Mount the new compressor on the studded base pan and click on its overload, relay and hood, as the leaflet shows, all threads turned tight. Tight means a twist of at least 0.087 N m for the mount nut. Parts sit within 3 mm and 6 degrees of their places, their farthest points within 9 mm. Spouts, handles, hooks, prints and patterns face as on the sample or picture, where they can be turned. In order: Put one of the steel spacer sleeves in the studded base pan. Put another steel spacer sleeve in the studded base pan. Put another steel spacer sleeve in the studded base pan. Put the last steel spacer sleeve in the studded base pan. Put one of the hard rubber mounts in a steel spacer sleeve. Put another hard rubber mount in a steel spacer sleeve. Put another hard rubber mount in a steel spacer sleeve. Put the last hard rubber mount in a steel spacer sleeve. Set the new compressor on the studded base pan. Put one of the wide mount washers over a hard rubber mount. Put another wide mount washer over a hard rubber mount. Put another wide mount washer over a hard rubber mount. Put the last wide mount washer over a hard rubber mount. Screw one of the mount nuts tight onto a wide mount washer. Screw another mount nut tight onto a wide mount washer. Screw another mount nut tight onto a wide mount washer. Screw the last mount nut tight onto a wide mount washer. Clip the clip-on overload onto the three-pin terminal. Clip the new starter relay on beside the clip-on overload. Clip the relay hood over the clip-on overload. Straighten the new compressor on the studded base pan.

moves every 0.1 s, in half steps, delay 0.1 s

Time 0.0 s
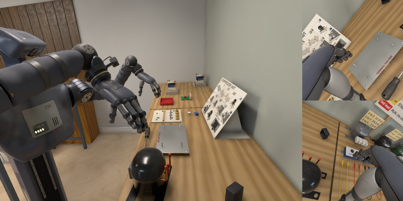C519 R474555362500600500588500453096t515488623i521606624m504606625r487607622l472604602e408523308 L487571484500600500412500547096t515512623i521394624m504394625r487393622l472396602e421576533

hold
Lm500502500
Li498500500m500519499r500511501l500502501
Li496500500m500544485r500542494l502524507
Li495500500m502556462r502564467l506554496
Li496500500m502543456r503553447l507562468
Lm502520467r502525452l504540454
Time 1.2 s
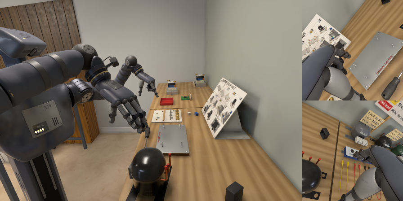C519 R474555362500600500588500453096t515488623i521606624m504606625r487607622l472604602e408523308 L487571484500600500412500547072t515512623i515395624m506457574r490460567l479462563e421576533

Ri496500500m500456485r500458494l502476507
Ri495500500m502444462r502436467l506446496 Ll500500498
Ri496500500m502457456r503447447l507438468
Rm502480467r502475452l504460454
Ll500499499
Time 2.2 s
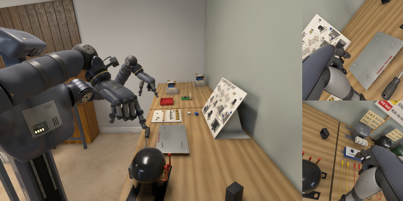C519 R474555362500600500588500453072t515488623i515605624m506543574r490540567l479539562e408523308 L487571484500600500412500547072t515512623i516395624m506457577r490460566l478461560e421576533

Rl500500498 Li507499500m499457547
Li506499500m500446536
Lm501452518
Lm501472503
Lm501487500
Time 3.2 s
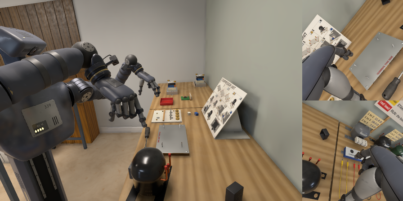C519 R475551362500600500588500453072t515488623i515605624m506543574r490540566l478539560e408520308 L488568484500600500412500547096t515512623i524394624m506394625r490460566l478461560e421573533

R498448499e499452502 L498448499e504452500
R498448499e499452502 L498448499e504452500
R500452500e499454502 L500452500e502454501
R500460500e500460500 L500460500e500458500
R500462500e500462500 L500462500e500462500
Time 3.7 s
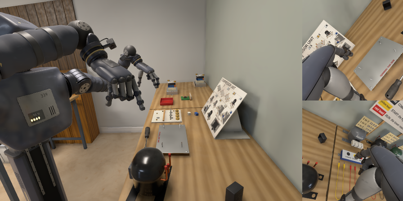C519 R474538362500600500588500453072t515488623i515605624m506543574r490540566l478539560e408507308 L487555484500600500412500547096t515512623i524394624m506394625r490460566l478461560e422561533

R500462500e500462500 L500462500e500462500
R500462500e500462500 L500462500e500462500
R500462500e500462500 L500462500e500462500
R500464500e501462498 L500462500e498464499
R500462500e501460498 L498462499e498460499
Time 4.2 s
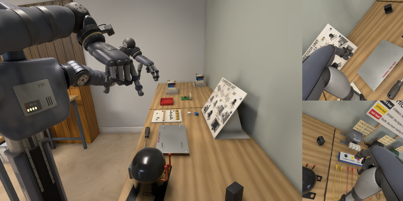C519 R474528362500600500588500453072t515488623i515605624m506543574r490540566l478539560e408497308 L488545484500600500412500547096t515512623i524394624m506394625r490460566l478461560e422551533

R498468499e501462498 L498468499e493462501
R498480499e499474497 L500480500e493474501
hold
hold
hold
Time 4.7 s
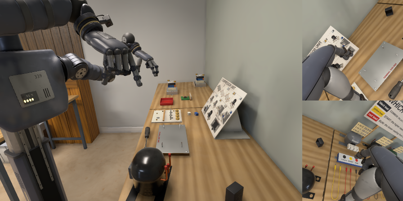C519 R474524362500600500588500453072t515488623i515605624m506543574r490540566l478539560e408492308 L487541484500600500412500547096t515512623i524394624m506394625r490460566l478461560e420545533

hold
L498498499
B500500499
B500500494
B500500486
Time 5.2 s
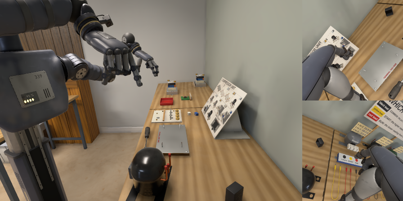C519 R474524362500600500588500453072t515488623i515605624m506543574r490540566l478539560e407492308 L488540484500600500412500547096t515512623i524394624m506394625r490460566l478461560e421545532

B500500477
R500500496 B500500469
L500498496 B500500462
B500500455
R498500499 B500500449
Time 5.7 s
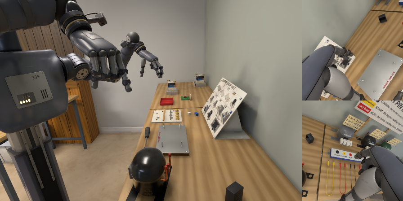C519 R467524348500600500582500443072t515488623i515605624m506543574r490540566l478539560e394492302 L495540467500600500418500557096t515512623i524394624m506394625r490460566l478461560e435545524

R498500499 B500500443
B500500437
L499500497 B500500432
B500500427
R496498498 B500500423
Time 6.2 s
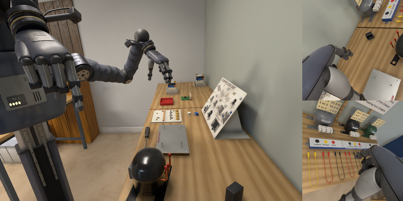C519 R448524325500600500566500425072t515488623i515605624m506543574r490540566l478539560e366492297 L504541434500600500434500575096t515512623i524394624m506394625r490460566l478461560e458545503

B500500420
L498498499 B500500418
B500500416
B500500414
B500500414
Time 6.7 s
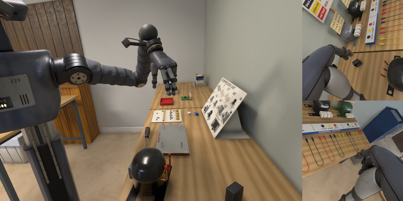C519 R416523302500600500541500409072t515488623i515605624m506543574r490540566l478539560e330492300 L502540389500600500460500592096t515512623i524394624m506394625r490460566l478461560e480545469

B500500415
B500500416
B500500418
R500500500 B500500420
B500500424
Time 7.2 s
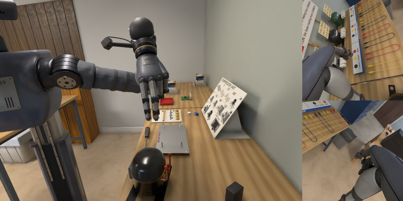C519 R379523290500600500511500401072t515488623i515605624m506543574r490540566l478539560e297492314 L487540347500600500489500599096t515512623i524394624m506394625r490460566l478461560e491545429

B500500428
B500500433
B500500439
L501500503 B500500445
B500500451
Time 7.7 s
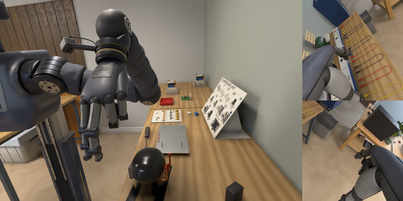C519 R348524288500600500487500401072t515488623i515605624m506543574r490540566l478539560e274492332 L467540318500600500513500599096t515512623i524394624m506394625r490460566l478461560e490545398

R502500501 B500500457
B500500464
R502500501 L502500501 B500500472
B500500480
B500500488
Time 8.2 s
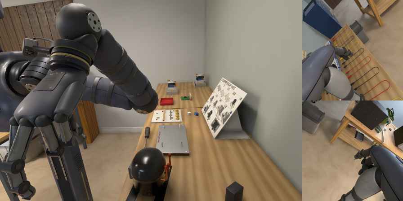C519 R333524291500600500475500403072t515488623i515605624m506543574r490540566l478539560e265492343 L455540305500600500526500597096t515512623i524394624m506394625r490460566l478461560e487545382

R504498500 L504498502 B499500495
B493500499
L501500503 B483500501
B472500501
B461500501
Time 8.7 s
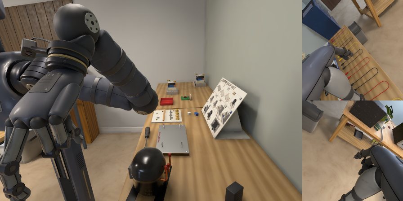C519 R334524296500600501474501403072t515488623i515605624m506543574r490540566l478539560e266492350 L456541310500600501526499596096t515512623i524394624m506394625r490460566l478461560e489545387

B451500500
B443500500
R500498504 B438500500
B434500500
B432500500
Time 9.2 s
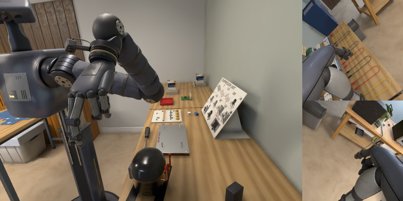C519 R342524326500600500474500403072t515488623i515605624m506543574r490540566l478539560e274492379 L464540340500600500526500596096t515512623i524394624m506394625r490460566l478461560e496545416

B432500500
B435500500
B439500500
B445500500
B453500500
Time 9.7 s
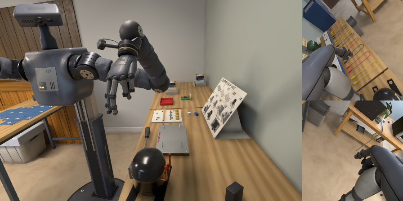C519 R351523359500600500474500403072t515488623i515605624m506543574r490540566l478539560e283492411 L473540373500600500526500596096t515512623i524394624m506394625r490460566l478461560e505545448

B462500499
B473500500
B484500500
B494500501
B500500505
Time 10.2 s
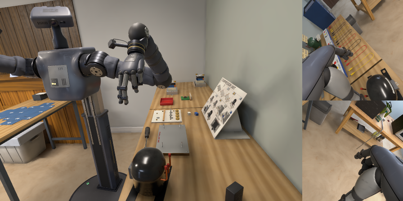C519 R354523372500600500474500403072t515488623i515605624m506543574r490540566l478539560e286492424 L476540386500600500526500596096t515512623i524394624m506394625r490460566l478461560e509545461

B501500513
B501500522
R505498504 B500500531
L504498506 B500500538
L504500502 B499500545
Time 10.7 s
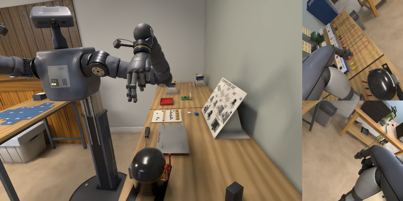C519 R365523369500600500482500402072t515488623i515605624m506543574r490540566l478539560e293492415 L485540394500600500518500598096t515512623i524394624m506394625r490460566l478461560e511545472

B500500551
L500500500 B500500557
B500500563
R502500501 L501500503 B500500568
B500500573
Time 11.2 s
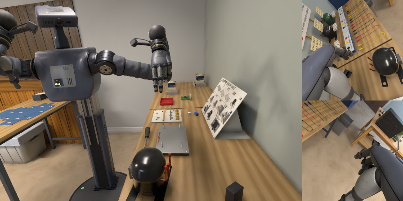C519 R393524368500600500504500400072t515488623i515605624m506543574r490540566l478539560e312492399 L505540418500600500496500600096t515512623i524394624m506394625r490460566l478461560e513546500

B500500577
B500500580
L499498502 B500500583
R499498502 B500500585
B500500586
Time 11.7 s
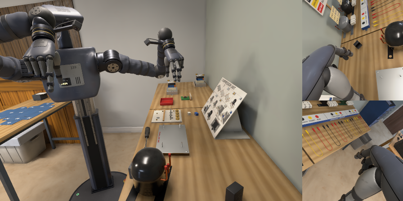C519 R430524378500600500533500406072t515488623i515605624m506543574r490540566l478539560e344492383 L522540459500600500467500594096t515512623i524394624m506394625r490460566l478461560e505546539

B500500585
B500500585
B500500584
B500500582
B500500579
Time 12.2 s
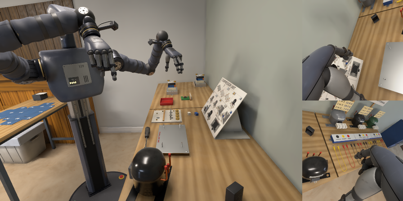C519 R463523399500600500561500420072t515488623i515605624m506543574r490540566l478539560e380492377 L526540504500600500440500580096t515512623i524394624m506394625r490460566l478461560e486546575

B500500576
B500500571
B500500566
L499500497 B500500560
B500500555
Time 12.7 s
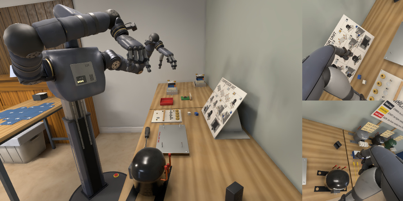C519 R485523423500600500579500439072t515488623i515605624m506543574r490540566l478539560e410492381 L519540541500600500421500562096t515512623i524394624m506394625r490460566l478461560e462546600

B500500548
B500500541
R499500497 B500500533
B500500526
L500498496 B500500518
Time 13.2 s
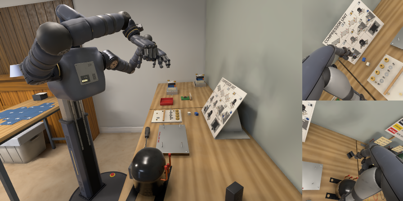C519 R494523439500600500587500450072t515488623i515605624m506543574r490540566l478539560e426492386 L511540560500600500413500550096t515512623i524394624m506394625r490460566l478461560e446546610

R497500496 B500500510
hold
L501500498
hold
hold
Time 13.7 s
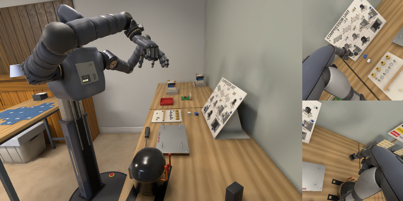C519 R495523440500600500588500452072t515488623i515605624m506543574r490540566l478539560e428492387 L510540562500600500412500548096t515512623i524394624m506394625r490460566l478461560e444545611

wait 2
R497502501504500502500
R496506503508500502500
R494510504514502502500e492502489
R490514506522504506500e487502485
R486518511528506507500e484504481
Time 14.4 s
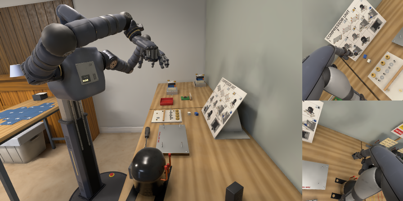C519 R494525441498600508587505451072t515488623i515605624m506543574r490540566l478539560e426492385 L510540562500600500412500548096t515512623i524394624m506394625r490460566l478461560e444545611

R483520516535506510500e483512476
R480518519543508512500e479510474
R476514522549512514500e474514470
R474510523555516515500e470518466
R472502526562520519500e466520464
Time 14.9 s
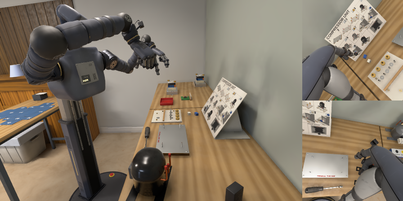C519 R489529448490589544581533451072t515488623i515605624m506543574r490540566l478539560e420496377 L510540562500600500412500548096t515512623i524394624m506394625r490460566l478461560e444545611

R472492526567524521500e461522461
R474480523572530526500e458522462
R477468520577534530500e455522463
R483454512582538533500e449524462
R492444498587544537500e445528463
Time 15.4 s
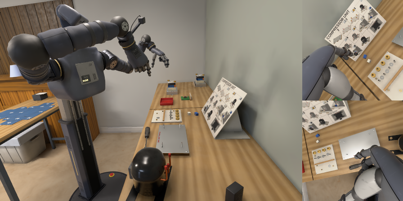C519 R482523456494542591557576469072t515488623i515605624m506543574r490540566l478539560e409501368 L510540562500600500412500548096t515512623i524394624m506394625r490460566l478461560e444545611

R500436482591548541500e438530462
R509430462591550546500e437528465
R518430440594552549500e433530468
R524434416597554553500e431526474
R530446395598556554500e425526475
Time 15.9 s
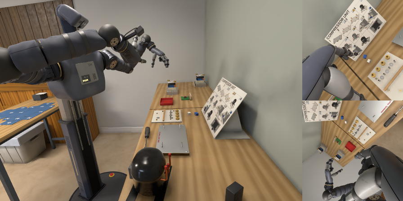C519 R486502447538467587517594528072t515488623i515605624m506543574r490540566l478539560e392508359 L510540562500600500412500548096t515512623i524394624m506394625r490460566l478461560e444545611

R531464375599558556500e424526479
R527486355601558557500e424526483
R519512334603558558500
R507542313607562560500
R488574297609566559500
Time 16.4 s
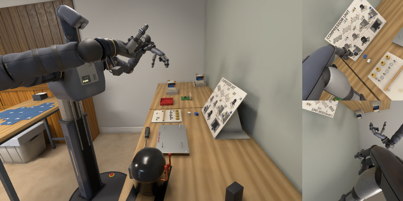C519 R495498406590457508512541590072t515488623i515605624m506543574r490540566l478539560e372515355 L510540562500600500412500548096t515512623i524394624m506394625r490460566l478461560e445546611

R464604297610568557500
R438624309608568552500
R416634332604566547500
R397636358598566545500
R382634384593566542500
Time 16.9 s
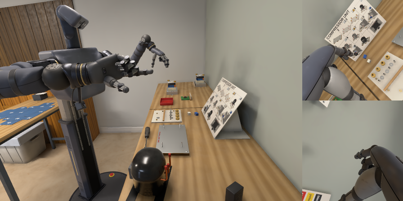C519 R481531353576532444564471571072t515488623i515605624m506543574r490540566l478539560e347520357 L510540562500600500412500548096t515512623i524394624m506394625r490460566l478461560e445546611

R373626413587564537500
R370614438579560533500
R373600459572556530500
R381586476563552526500e447488528
R390570489555548524500e455480525 Le495496502
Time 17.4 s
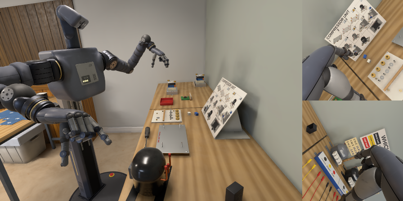C519 R445564335528588462595470499072t515488623i515605624m506543574r490540566l478539560e329520365 L510540562500600500412500548096t515512623i524394624m506394625r490460566l478461560e444545611

R401556499548544521500
R415546506540536519500
R432530507532530516500
R446522507525524512500
R461516508518518509500
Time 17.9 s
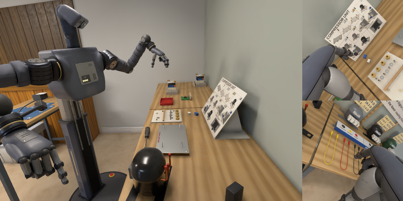C519 R421577337504600493591494458072t515488623i515605624m506543574r490540566l478539560e321516370 L510540562500600500412500548096t515512623i524394624m506394625r490460566l478461560e444545612

R475510506511510505500
R490504502505504503500
hold
hold
hold
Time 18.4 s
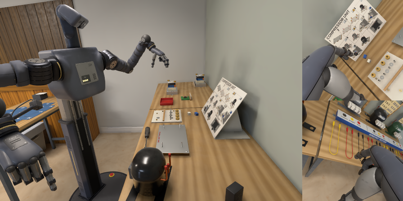C519 R417579338500600500588500452072t515488623i515605624m506543574r490540566l478539560e320515371 L510540562500600500412500548096t515512623i524394624m506394625r490460566l478461560e444545612

hold
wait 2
L503510495500502500500t500495501i500511501m500506500
L503522488500504500500t500488501i500517501m500512500
L505538480500506500500t500487501i500515501m500512500
L509554471500508500500t500487500i500513500m500512500
